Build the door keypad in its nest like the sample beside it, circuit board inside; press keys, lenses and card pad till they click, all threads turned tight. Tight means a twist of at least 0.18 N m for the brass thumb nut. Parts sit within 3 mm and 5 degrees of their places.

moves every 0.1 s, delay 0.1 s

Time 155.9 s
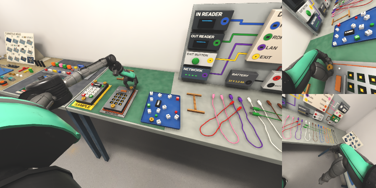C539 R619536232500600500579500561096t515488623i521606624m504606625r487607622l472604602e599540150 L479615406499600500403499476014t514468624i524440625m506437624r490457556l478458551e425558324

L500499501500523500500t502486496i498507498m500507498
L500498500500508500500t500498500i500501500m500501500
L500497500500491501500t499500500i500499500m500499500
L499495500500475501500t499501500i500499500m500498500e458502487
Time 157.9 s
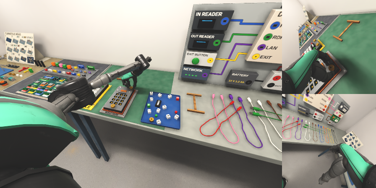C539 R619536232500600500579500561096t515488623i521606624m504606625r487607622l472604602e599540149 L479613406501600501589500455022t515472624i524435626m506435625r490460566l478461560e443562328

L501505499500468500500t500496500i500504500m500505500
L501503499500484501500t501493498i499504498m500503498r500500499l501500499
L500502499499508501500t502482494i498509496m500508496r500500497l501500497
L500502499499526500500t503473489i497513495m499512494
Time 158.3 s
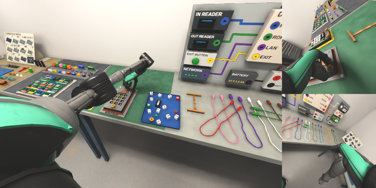C539 R619536232500600500579500561096t515488623i521606624m504606625r487607622l472604602e599540150 L479615406500600500599500489017t515470624i524438625m506437625r490460566l479461559e462559329

L499501498500535500500r500500497e449510497
L499501497500543500500i498514495m499513494r500500497l501499497
L499502497499550500500i498514495
L499502497499554500500r500500497
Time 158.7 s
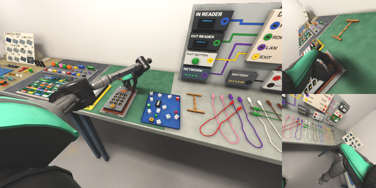C539 R619536232500600500579500561096t515488623i521606624m504606625r487607622l472604602e599540149 L479615406500600501585500447014t517467623i524439625m505438625r490460562l479461556e444563328

L499501497499555500500t500476491r500499497l500500498
L499502497499554499500e454486486
L499502497499554499500t498477491r500499497l500500498
L499501497500553499500
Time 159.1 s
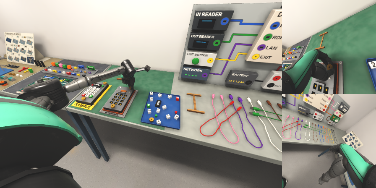C539 R619536232500600500579500561096t515488623i521606624m504606625r487607622l472604602e599540149 L479615406500600500513500401012t518466623i525440625m505437625r490459559l479460553e423560323

L499501498500552499500
L499501499500548499500t499479492m501515494r500499499l500499499e491491498
L499501500500544499500
L499500501500542499500
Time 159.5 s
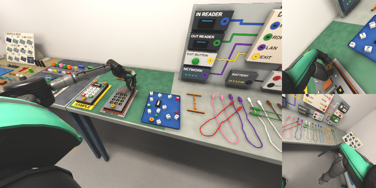C539 R619536232500600500579500561096t515488623i521606624m504606625r487607622l472604602e599540150 L479614406499600500444499417012t516466623i524441625m506436625r490458557l478460552e415555320

L499500501500542499500
L499500501501542500500t500477491i497510496r500499499l500499499
L499500502501538500500
L500500502500534499500
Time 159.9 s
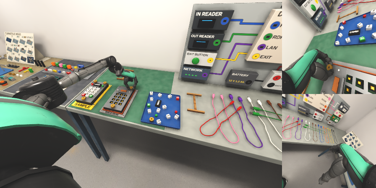C539 R619536232500600500579500561096t515488623i521606624m504606625r487607622l472604602e599540150 L479615406499600500407499464013t515467624i524441625m506437625r490457556l478459551e421557323

L500500502500532500500
L500499502500524500500t500487496i499506498m500508497
L501498502500508500500t500499500i500501500m500501500
L501497501500490500500t500501500i500499500m500499500
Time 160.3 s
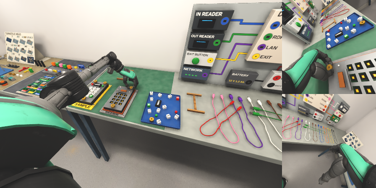C539 R619536232500600500579500561096t515488623i521606624m504606625r487607622l472604602e599540150 L479615406500600500400500502014t516468624i524441625m506437625r490457556l478458551e438557329

L500495500500474500500t499501500i500498500m500498500
L500493500500465500500i499498500m500497500e452499483
L500494499500461500500t500501500i500498500m500497500e457492483
L500497498499459500500t500504500i500494500m500496500r500501502l500501501
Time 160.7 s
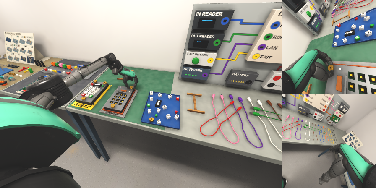C539 R619536232500600500579500561096t515488623i521606624m504606625r487607622l472604602e599540150 L479613406499600500407499464019t515470624i524438625m506434625r490457556l478458551e426558325

L501500498499458499500i500494500m500498500r500502506l501502505
L502500499500459499500r500501505l500501504
L502501499500459499500t500502500r500501503l500500505
L501500499500458500500r500500502l500501504
